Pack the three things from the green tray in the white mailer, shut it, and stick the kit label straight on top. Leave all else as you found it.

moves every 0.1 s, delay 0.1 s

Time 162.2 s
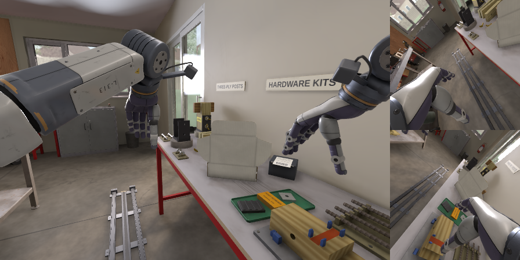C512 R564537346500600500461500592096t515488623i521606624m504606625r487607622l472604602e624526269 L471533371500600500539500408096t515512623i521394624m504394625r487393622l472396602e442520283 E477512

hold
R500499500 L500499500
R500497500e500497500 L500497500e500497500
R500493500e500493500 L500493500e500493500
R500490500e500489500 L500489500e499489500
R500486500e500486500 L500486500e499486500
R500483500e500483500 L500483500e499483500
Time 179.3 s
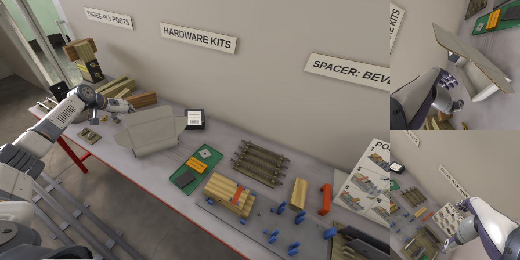C546 R624526279500600500530500595096t515488623i521606624m504606625r487607622l472604602e619514182 L418648410487594532407500463039t515480625i521426626m504426625r488426622l473425609e395594308 E517546

L500546499t500498499i500504499
L500536499t501488498i500507499m500504499
L500524500t500499500i500499500m500500499
L500513500i500498500m500499500
hold
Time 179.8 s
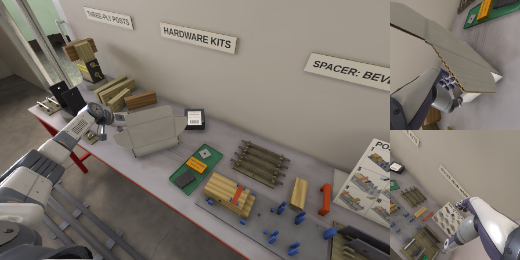C546 R624526279500600500530500595096t515488623i521606624m504606625r487607622l472604602e619514182 L418667409487594532407500463029t516474624i521431625m504430625r488428622l473426609e403602309 E517546

Li500499500
hold
hold
L500507500
L499515500
L499520500
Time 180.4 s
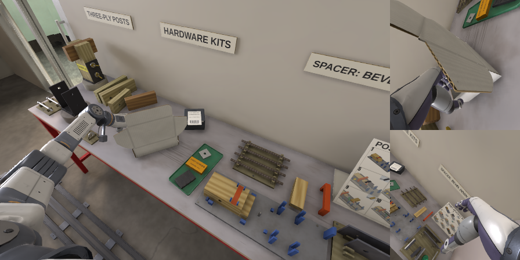C546 R624526279500600500530500595096t515488623i521606624m504606625r487607622l472604602e619514182 L418669409487594532407500463034t515478624i521429625m504428625r488428622l473426609e404602310 E517546

L499520500
L501519500
L500515500
L500509500
hold
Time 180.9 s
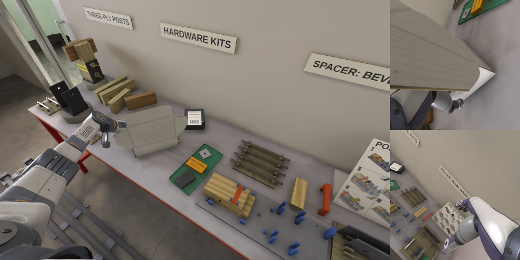C546 R624526279500600500530500595096t515488623i521606624m504606625r487607622l472604602e619514182 L418678409487594532407500463034t515478624i521429625m504428625r488428622l473426609e410604312 E517546

hold
Lt500495500i500505500m500505500r500505500l500504500
hold
Lt500495500i500505500m500505500r500505500l500504500
Lt500496500i500505500m500505500r500505500l500505500
Lt500496500i500505500m500505500r500505500l500505500
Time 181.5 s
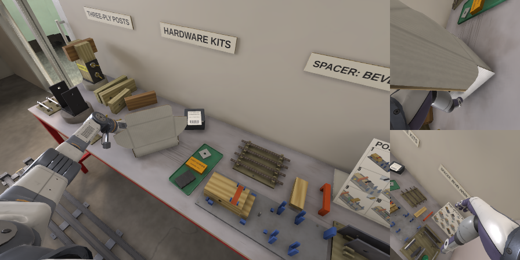C546 R624526279500600500530500595096t515488623i521606624m504606625r487607622l472604602e619514182 L418679409487594532407500463025t515473624i521433625m504433625r488433622l473430609e411605313 E517546

Lt500496500i500505500m500505500r500505500l500505500
Lt500496500i500505500m500505500r500505500l500506500
Lt500496500i500505500m500505500r500505500l500505500
Lt500496500i500505500m500505500r500505500l500506500
Lt500496500i500505500m500505500r500505500l500506500
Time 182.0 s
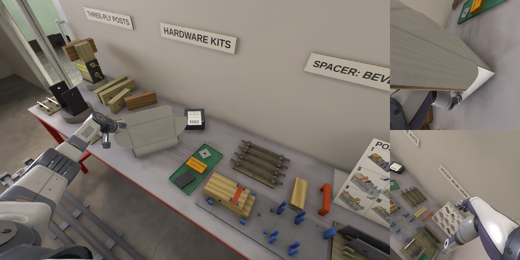C546 R624526279500600500530500595096t515488623i521606624m504606625r487607622l472604602e619514182 L418679409487594532407500463012t515467624i521441625m504441625r488440622l472438609e410605313 E517546

Lt500496500i500505500m500505500r500505500l500506500
Lt500495499i500503499m500501499r500506500l500506500
Lt501484494i499507497m500503498
Lt503474489i499511495m500505497r500504498
L500500500500499500500t503471487i499514494m500506497r501506497
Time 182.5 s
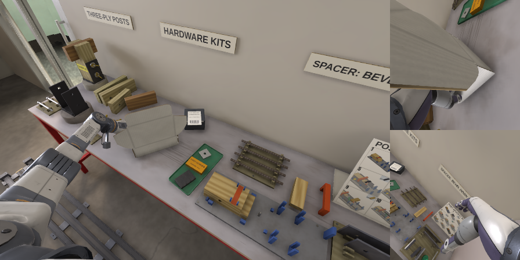C546 R624526279500600500530500595096t515488623i521606624m504606625r487607622l472604602e619514182 L418679409487594532407500463006t515466625i521445626m504444625r487446623l472446610e410605313 E517546

L499500497500497500500i499517493m501508497r501505498l500501500
L499500493500496500500t501474489r501503499e485502487
L498500487500493500500
L498500482500490500500i500518492
L498500477500487500500
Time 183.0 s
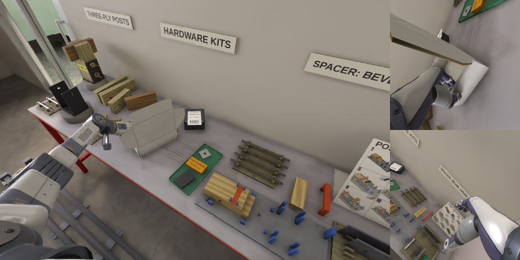C546 R624526279500600500530500595096t515488623i521606624m504606625r487607622l472604602e619514182 L417679407485594531410500457004t517463624i519443626m505445625r488448622l472448610e405606308 E517546

L499500475500486500500
L500500474500485500500
L501500474500485499500
L502500474500484499500
L502501474500484499500
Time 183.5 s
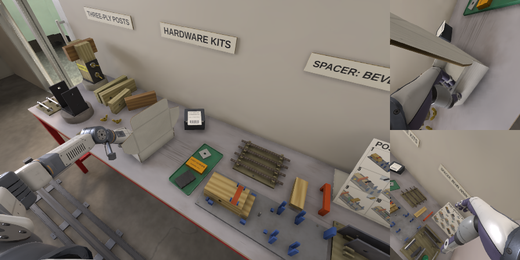C546 R624526279500600500530500595096t515488623i521606624m504606625r487607622l472604602e619514182 L417679394478594527422499437004t517463624i520443626m505445625r488448622l472448610e390603294 E517546

L504500475500485499500t500474488
L504500476500485500500
L503500480500486500500
L502500484500488500500
L502500489500491500500
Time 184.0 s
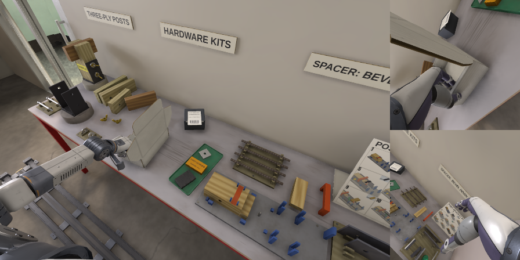C546 R624526279500600500530500595096t515488623i521606624m504606625r487607622l472604602e619514182 L418679382472594520441500419004t517463624i520443626m505445625r488448622l472448610e385604283 E517546

L501500493500494500500t499481492i500514494m500505497
Lt500493498i500505498m500502499r500501500
L500500499t500501500i500499500m500499500r500499500l500499500
Lt500503500i499497500m500497500r500496500l500496500
Lt500505500i499495500m500495500r500495500l500494500
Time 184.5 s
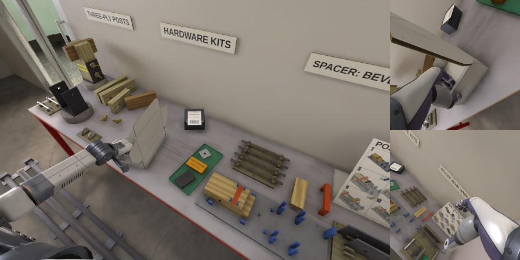C546 R624526279500600500530500595096t515488623i521606624m504606625r487607622l472604602e619514182 L418679378471594518449500414006t517464624i520442626m505445625r488447622l472448610e385607279 E517546

Lt499511500i500489500m500488500r500487500l500483500
Lt499509500i501491500r500490499l500486500
Lt499506500i501495500r500491500
Lt499501500r500495500l501496500
hold
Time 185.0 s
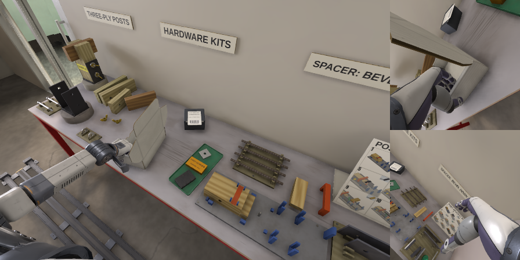C546 R624526279500600500530500595096t515488623i521606624m504606625r487607622l472604602e619514182 L418679378471594518449500414028t516475624i520432626m505433625r488435621l472431610e385607279 E517546

hold
hold
R495510503500500502500t500503501i500498501m500499500r500498500l500499501 L500489500
R490521506500500505500t500509502i500495501m500497500 L500477500t500505500i501494500m499495500r500494500l500494500
R484533510499499509500t500504501i500498501m500499500 L501462500t500517500i501483500m499483500r500483500l500483500
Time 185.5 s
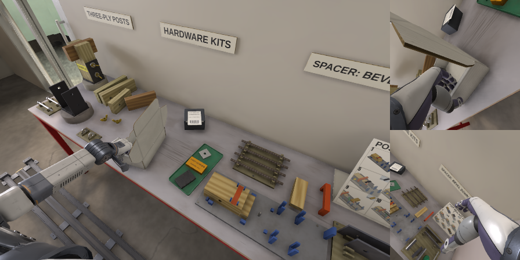C546 R623528280498600500530501595096t515489623i521605625m504606625r487606622l472604603e620515182 L418676378471594518449500414028t515474624i520432626m505432625r488432622l473430610e385606279 E517546

R480542512499499511500t500499500i500501500m500499500 L503453499499500499500t500518500i500483500m500483500r500483500l500485500
R478548514499499513500t500495499 L505446500r500488500
R476550515500499513500e514521506 L507444500499500499500l500496499
R476550515500499513500 L508443500499500498500
R475550515499499513500 L509443500498501498500
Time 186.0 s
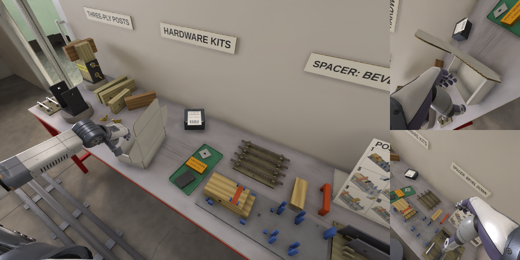C546 R611551287478598499527507596096t515490624i521603625m504604625r488605622l472603603e626524185 L421651378472594517449500414063t515492624i521415626m504414625r488414622l472413609e377594281 E517546

R475549515499499513500 L508444500498501498500
R476550515500499513500 L509444500
R476550515500500513500 L512445499499500498500
R475551515499500513500 L517446499498501497500
R475550515499499512500 L527454499497501496500
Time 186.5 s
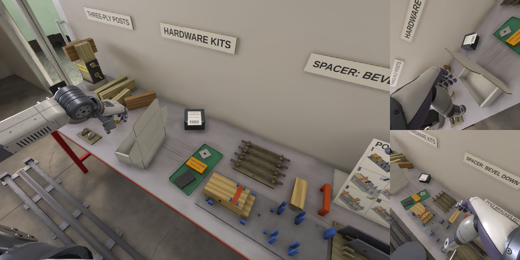C546 R597576294456590497523515596096t515489624i521603625m504604625r488605622l472603603e634536191 L426622377475596515448500415064t515493624i521414626m504414625r488414622l472411609e373580285 E517546

R476551515500499513500 L538464499497501496500
R476552516500499513500 L549478498497501496500
R476551516500499513500 L554489498497502496500
R476550516500500513500 L557496497497502495500
R475551515499500512500 L557499497497501495500
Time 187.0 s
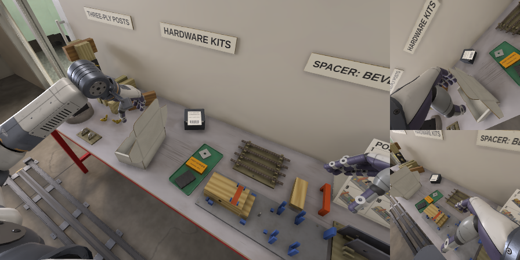C546 R584602302437577495517520596096t515489624i521603625m504604625r488605622l472603603e639566202 L448609376482598511446500416064t515493624i521414626m504414625r488414622l472411609e383588298 E517546

R475551513499499511500 L556500497497501495500
R477552513500499510500 L555500497497502495500
R480552512500500507500 L556501497497502495500
R484549510500500504500 L556503497497501495500
R488540506 L554510497497501495500
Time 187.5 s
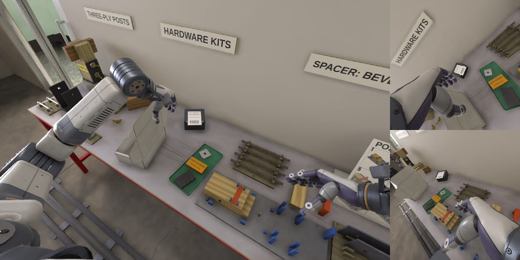C546 R572627308425565493512524596096t515489624i521603625m504604625r488605622l472603603e632594209 L477609374491599506444500417064t515493624i521414626m504414625r488414622l472411609e403598312 E517546

R492529504 L550520497497501495500
R496514502 L539534497498501496500
L528545498499501497500
R500500500 L517553499499501498500
L511556499
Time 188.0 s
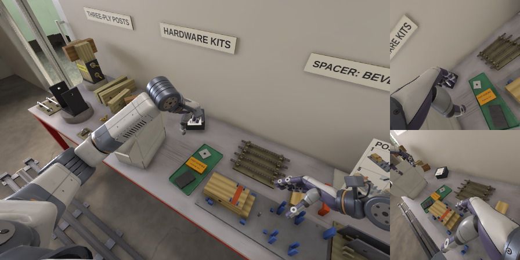C546 R569638310424565493512524596096t515489624i521603625m504604625r488605622l472603603e628602210 L498624373497600502442500418064t515493624i521414626m504414625r488414622l472411609e418607315 E517546

L507557499500500499500
L507557500500500499500
L507558500
L507556500500500499500
L507554499
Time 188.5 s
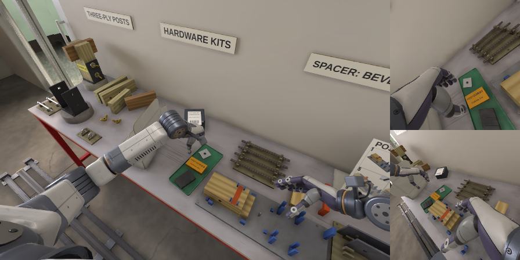C546 R569637310424565493512524596096t515489624i521603625m504604625r488605622l472603603e628602210 L502653373499600501442500419064t515493624i521414626m504414625r488414622l472411609e421617307 E517546

L507551499500500499500
L506541499
L504529500
L502514500
L500505500500500500500
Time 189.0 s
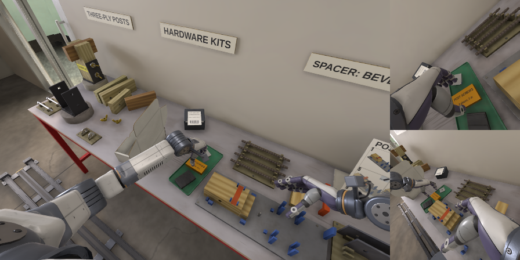C546 R569637310424565493512524596096t515489624i521603625m504604625r488605622l472603603e628602210 L505674372500600500442500419064t515493624i521414626m504414625r488414622l472411609e426623302 E517546

hold
hold
hold
L500511501
L500522501
L500528500
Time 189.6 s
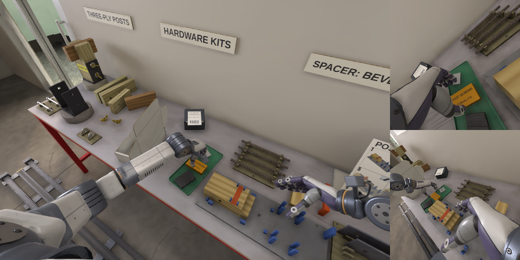C546 R569637310424565493512524596096t515489624i521603625m504604625r488605622l472603603e628602210 L505677373500600500442500419064t515493624i521414626m504414625r488414622l472411609e426624301 E517546

L500526500
L500523500
L500519500
L500511500
L500504500
